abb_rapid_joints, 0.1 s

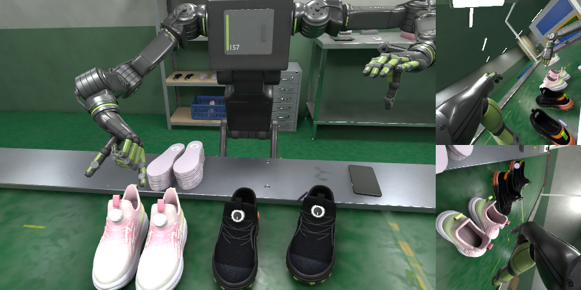R joints 50 35 -32 73 71 -63 -97, 659 -255 169, 70 -11 -70, -1 99 -17, 72, tips 15 -12 123, 15 105 124, 6 44 74, -10 40 66, -21 39 60. L joints 39 91 -48 110 165 -26 -83, 470 307 295, 45 -44 -78, -54 56 -63, 96, tips 15 36 106, 21 -130 107, 4 -130 108, -13 -131 104, -31 -124 84. Torso joints 441. Camera 1147 40 513, -88 -13 -46, -13 99 -3
T_ROB_R: MoveAbsJ [49.5,35.2,-31.7,73.4,71.0,-62.9,-97.1], vmax, fine, tool0;
T_ROB_R: g_MoveTo 71.7;
T_ROB_R: Set_thumb [15.1,-12.2,123.0];
T_ROB_R: Set_index [15.1,105.4,123.7];
T_ROB_R: Set_middle [6.0,43.6,74.2];
T_ROB_R: Set_ring [-10.1,40.1,66.4];
T_ROB_R: Set_little [-21.4,38.6,59.9];
T_ROB_L: MoveAbsJ [38.6,91.4,-47.7,109.9,164.8,-26.0,-82.8], vmax, fine, tool0;
T_ROB_L: g_MoveTo 96.0;
T_ROB_L: Set_thumb [15.2,36.1,106.5];
T_ROB_L: Set_index [21.4,-130.0,107.4];
T_ROB_L: Set_middle [4.4,-130.0,108.3];
T_ROB_L: Set_ring [-12.6,-131.2,104.3];
T_ROB_L: Set_little [-30.6,-124.2,84.5];
Set_torso [441.4];

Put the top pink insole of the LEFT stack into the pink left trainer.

T_ROB_R: MoveAbsJ [54.9,33.5,-35.9,66.6,76.8,-69.8,-92.0], vmax, fine, tool0;
T_ROB_R: g_MoveTo 71.9;
T_ROB_R: Set_thumb [14.9,-12.0,123.1];
T_ROB_R: Set_index [15.0,105.7,124.2];
T_ROB_R: Set_middle [6.0,43.5,74.2];
T_ROB_R: Set_ring [-10.2,40.3,66.4];
T_ROB_R: Set_little [-21.0,38.8,60.2];
T_ROB_L: MoveAbsJ [38.6,91.4,-47.7,109.9,164.7,-26.0,-82.7], vmax, fine, tool0;
T_ROB_L: Set_thumb [15.1,36.1,106.5];
T_ROB_L: Set_index [21.3,-130.2,107.3];
T_ROB_L: Set_middle [4.5,-130.0,108.3];
T_ROB_L: Set_ring [-12.5,-131.2,104.3];
T_ROB_L: Set_little [-31.0,-125.6,83.7];
